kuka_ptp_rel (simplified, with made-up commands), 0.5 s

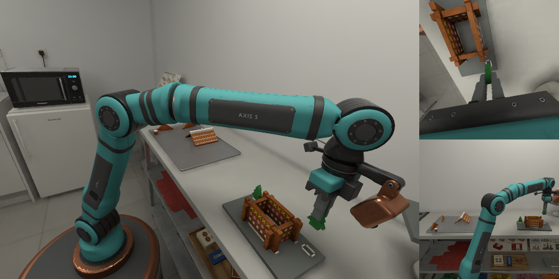R joints 73 19 69 0 92 42, 299 -754 142, 1 0 -100, 91 -41 0, 11. Camera -132 -738 473, 73 54 -42, 62 -79 5

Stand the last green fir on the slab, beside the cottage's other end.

PTP_REL {A1 0.14, A2 -0.04, A3 5.10, A4 0.02, A5 -4.96, A6 0.11}
GRIP(0.0)
